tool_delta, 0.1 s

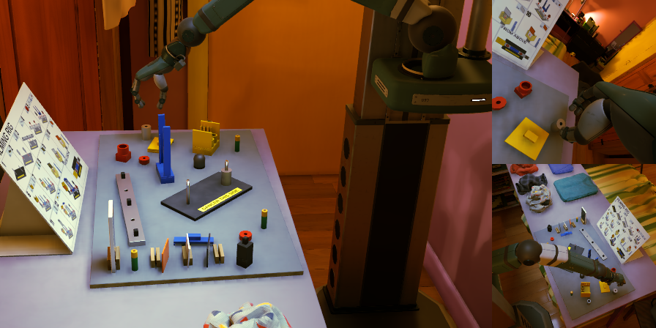R -234 759 1801, 1 100 0, -98 1 20, 36, tips 15 22 124, 21 73 125, 4 74 125. Base. Camera 885, 2 46 89, 100 -4 0

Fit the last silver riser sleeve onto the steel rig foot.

R488518527499500501503t500498500i500502500m500500500 B500500500
